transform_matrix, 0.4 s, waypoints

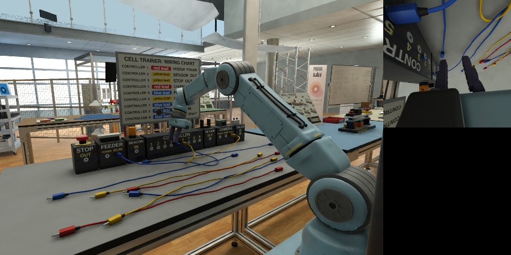R 679 75 94, -7 44 -90, -99 -15 1, 27. Base. Camera -112 507 293, 81 -56 -17, -57 -82 -1
matrix: 0.132 -0.989 -0.072 0.679 -0.886 -0.151 0.439 0.075 -0.445 0.006 -0.896 0.094; gripper: 0.027
base: 0.000 0.000 0.000

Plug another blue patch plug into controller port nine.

matrix: -0.154 -0.981 0.119 0.696 -0.759 0.195 0.622 0.149 -0.633 0.005 -0.774 0.066
